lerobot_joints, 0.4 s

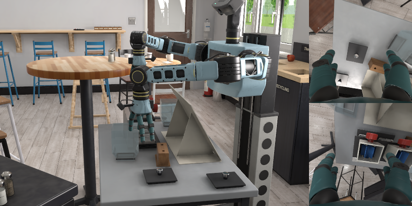R joints 98 66 -83 113 98 -101 -41, 428 -270 286, 0 0 -100, 0 100 0, 112, tips 19 -66 131, 19 66 131, -19 66 131, -19 -66 131. L joints 97 38 -103 74 -82 83 -50, 569 230 190, 0 0 -100, 7 -100 0, 112, tips 18 66 131, 19 -66 131, -19 -66 131, -19 66 131. Torso joints 673. Base. Camera 925 1404 633, -32 -91 -26, -94 33 1
{"right_j1.pos": 97.5, "right_j2.pos": 65.6, "right_j3.pos": -82.9, "right_j4.pos": 113.3, "right_j5.pos": 98.2, "right_j6.pos": -101.4, "right_j7.pos": -41.5, "right_grip.pos": 100, "right_thumb_x.pos": 18.7, "right_thumb_y.pos": -66.0, "right_thumb_z.pos": 131.3, "right_index_x.pos": 18.6, "right_index_y.pos": 66.2, "right_index_z.pos": 130.9, "right_middle_x.pos": -18.6, "right_middle_y.pos": 66.2, "right_middle_z.pos": 131.1, "right_ring_x.pos": -18.6, "right_ring_y.pos": -66.0, "right_ring_z.pos": 131.0, "left_j1.pos": 97.1, "left_j2.pos": 37.8, "left_j3.pos": -103.0, "left_j4.pos": 74.2, "left_j5.pos": -82.4, "left_j6.pos": 83.1, "left_j7.pos": -50.4, "left_grip.pos": 100, "left_thumb_x.pos": 18.4, "left_thumb_y.pos": 66.2, "left_thumb_z.pos": 130.9, "left_index_x.pos": 18.6, "left_index_y.pos": -66.2, "left_index_z.pos": 131.0, "left_middle_x.pos": -18.6, "left_middle_y.pos": -66.3, "left_middle_z.pos": 130.8, "left_ring_x.pos": -18.6, "left_ring_y.pos": 66.3, "left_ring_z.pos": 130.8, "t1.pos": 673.3, "forward.pos": 0.0, "left.pos": 0.0, "turn_left.pos": 0.0}

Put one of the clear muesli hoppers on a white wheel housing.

{"right_j1.pos": 97.6, "right_j2.pos": 65.9, "right_j3.pos": -82.9, "right_j4.pos": 113.6, "right_j5.pos": 98.3, "right_j6.pos": -101.4, "right_j7.pos": -41.4, "right_grip.pos": 100, "right_thumb_x.pos": 18.7, "right_thumb_y.pos": -65.3, "right_thumb_z.pos": 131.1, "right_index_x.pos": 18.6, "right_index_y.pos": 66.5, "right_index_z.pos": 131.0, "right_middle_x.pos": -18.6, "right_middle_y.pos": 66.0, "right_middle_z.pos": 131.2, "right_ring_x.pos": -18.6, "right_ring_y.pos": -65.9, "right_ring_z.pos": 131.0, "left_j1.pos": 97.2, "left_j2.pos": 38.0, "left_j3.pos": -103.0, "left_j4.pos": 74.7, "left_j5.pos": -82.4, "left_j6.pos": 83.1, "left_j7.pos": -50.1, "left_grip.pos": 100, "left_thumb_x.pos": 18.4, "left_thumb_y.pos": 65.5, "left_thumb_z.pos": 130.9, "left_index_x.pos": 18.6, "left_index_y.pos": -66.2, "left_index_z.pos": 131.1, "left_middle_x.pos": -18.6, "left_middle_y.pos": -66.2, "left_middle_z.pos": 130.9, "left_ring_x.pos": -18.6, "left_ring_y.pos": 66.2, "left_ring_z.pos": 130.9, "t1.pos": 673.3, "forward.pos": -8.5, "left.pos": -0.9, "turn_left.pos": -5.2}
